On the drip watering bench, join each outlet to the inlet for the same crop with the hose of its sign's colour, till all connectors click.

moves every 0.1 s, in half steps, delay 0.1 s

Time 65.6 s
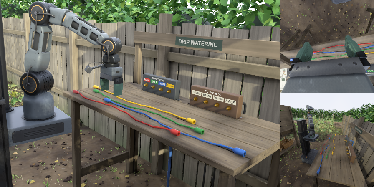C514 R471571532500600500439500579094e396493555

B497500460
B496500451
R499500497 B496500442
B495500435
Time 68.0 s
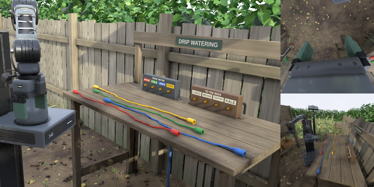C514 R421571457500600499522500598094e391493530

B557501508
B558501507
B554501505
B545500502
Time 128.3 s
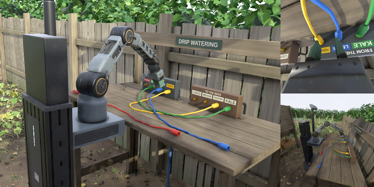C514 R537595678535590525443499582041e477512601

R536504387499528502500
R537502388500528500500
R535502388500528500500
R535502388500528500500
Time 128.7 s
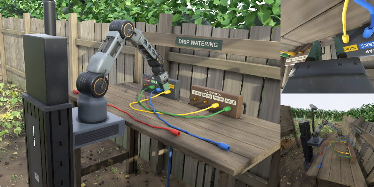C514 R544595654539590517461499592041e477505591

R535502388498528499500
R535502388497528501500
R535502388499528502500
R535502388500528500500
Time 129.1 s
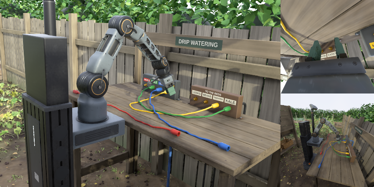C514 R551596631541591509480500598041e478502582

R534502390498528499500
R534504390498528499500
R535502388500528500500
R535502388500528500500
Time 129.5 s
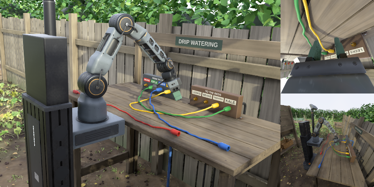C514 R558597607542591500500500600041e479500574

R534502390498528499500
R534502390498528499500
R535502388500528500500
R535502388500528500500
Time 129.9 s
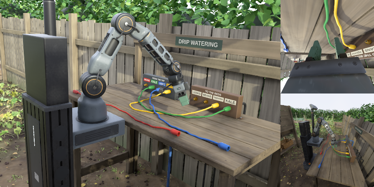C514 R565597584542591492520499598041e482500568

R534504390497528501500
R534502390497528501500
R535502388500528500500
R535502388500528500500
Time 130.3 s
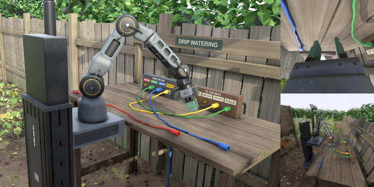C514 R573598561539591484539500592041e487502561

R534502390498528499500
R534504390498528499500
R534504390500528500500
R534506390500528500500
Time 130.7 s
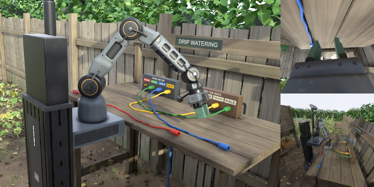C514 R579598537535591476557500582041e494507553

R533512392498528499500
R533518392498528499500
R531522395498526499500
R524522415500522500500
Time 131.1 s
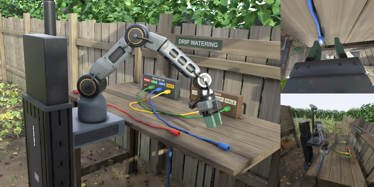C514 R586601514529591470573500569041e502515544

R518518441500516500500
R510510471
R503504490
hold
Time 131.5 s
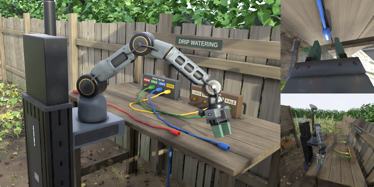C514 R589604503526591467579500562041e505520541

hold
R504514498
R506528497500502500500
R507540495
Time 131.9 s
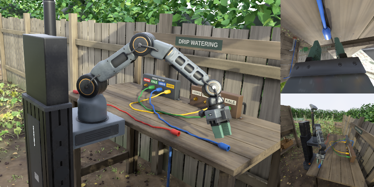C514 R590606503526591467579500562041e506522540

R506538494
R503536495
R502528497500500500460
R501518498
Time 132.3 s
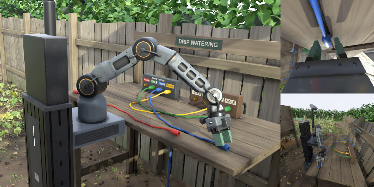C514 R591614502526591467579500561041e509526539

R501506498
R500502500
hold
hold
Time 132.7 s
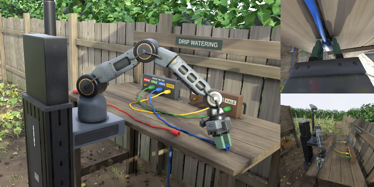C514 R591615502526591467579500561024e509526539

hold
hold
R501474503
R506448510500498500500
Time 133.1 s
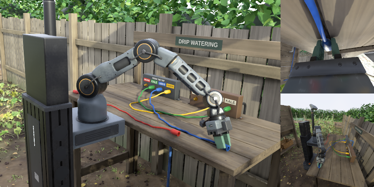C514 R591614502526591467579500561024e509525539

R519430534498488499500
R531434562500478500500
R544454588500468500500
R548476601500464500500
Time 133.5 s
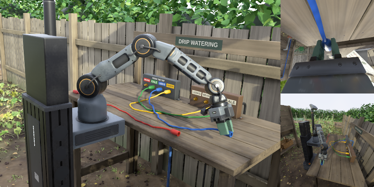C514 R597601514530591471570500572024e507521545

R551490608500462500500
R548492609500462500500
R541494609500460500500
R531496610501460498500
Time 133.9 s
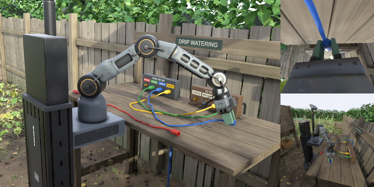C514 R606599536537591480547501588024e510523553

R517494610501460498500
R504494609500460500500
R490496610502458501500
R476498609502458501500
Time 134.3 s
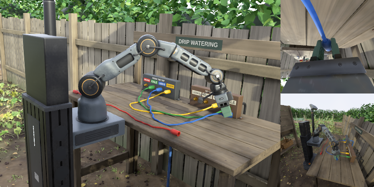C514 R608598560541591492519500598024e509522560

R459498606500460500500
R449498604500462500500
R441500602502462501500
R437500600502462501500
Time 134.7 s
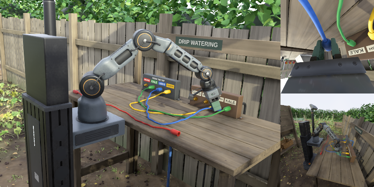C514 R598598582542591504491500600024e503515567

R436500599500462500500
R436500599500462500500
R436502599502460501500
R436502599502460501500
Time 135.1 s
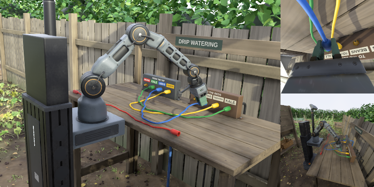C514 R584598603540591515463500593024e496510573

R436500599500462500500
R436502599500464500500
R448516594502466501500
R463532585501470503500
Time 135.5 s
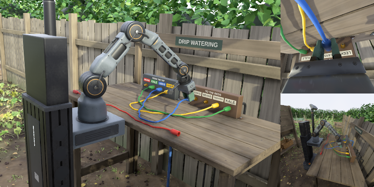C514 R571600623534590525440500580024e491509579

R486544564499482502500
R503542539500492500500
R507528516
hold
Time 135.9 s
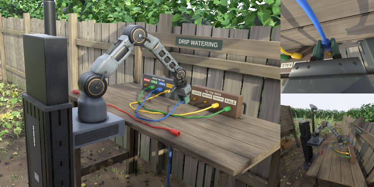C514 R570608633531591528433500574024e495514585

hold
hold
hold
hold
R517494507
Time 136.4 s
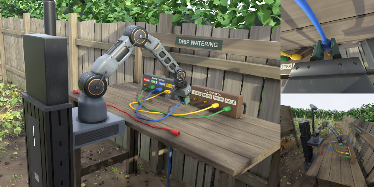C514 R570608633531591528433500574024e495514585

R530490515
R535494520
R534496522
R529498522
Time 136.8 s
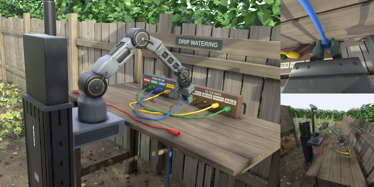C514 R577606636531591528433500574024e498518587

R523500520
R518500517
R517498514
R515500513
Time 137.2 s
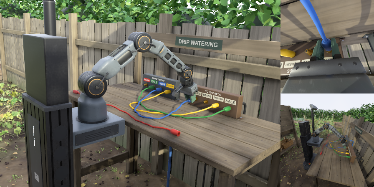C514 R581606640531591528433500574024e501522589

R514500512
R509502508
hold
hold
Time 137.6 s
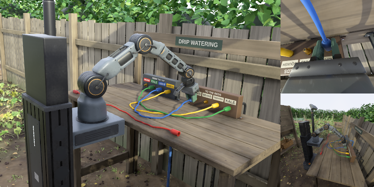C514 R582606641531591528433500574024e502524589

hold
R512500511
R519500518
R525500524
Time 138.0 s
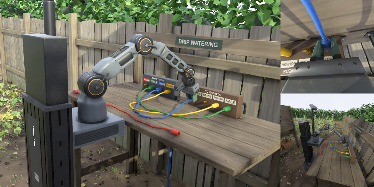C514 R583606642530591527433500575024e503525590

R529500526
hold
hold
R515500513
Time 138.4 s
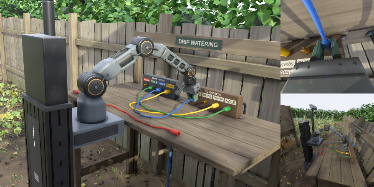C514 R584606643529592527433500574024e504527591

R508500507
R503500502
R498500499
hold
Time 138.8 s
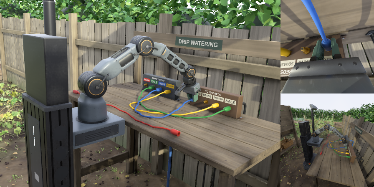C514 R584606643531591528433500574024e503525590

hold
R498500499503500499511
hold
hold
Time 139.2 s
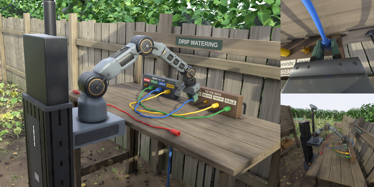C514 R584606643531591528433500574024e503525590

hold
R500498500
R500498500500500500500
R498496499500500500506
